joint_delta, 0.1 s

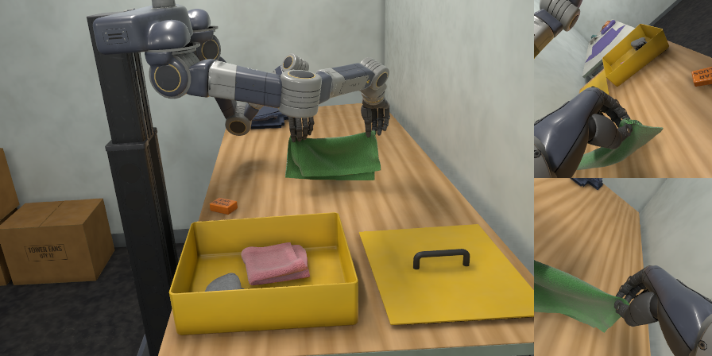R joints 12 80 -87 56 104 -55 -39, 587 51 181, 0 4 -100, 26 97 4, 1, tips 19 44 122, 21 60 125, 4 59 124, -13 56 122, -28 58 110. L joints 44 30 -55 111 71 -99 -48, 363 66 181, 0 -14 -99, 0 99 -14, 1, tips 18 -41 123, 21 -58 125, 4 -56 125, -12 -51 122, -27 -53 109. Torso joints 626. Base. Camera 325 -1381 639, -4 93 -38, 100 1 -8

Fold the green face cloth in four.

R483500508478507484473499t498511495i499490497m500497499r500501500l500501500 L488502498501494508510499t499486494i499511496m500505498r500500500l500500500 B500500500
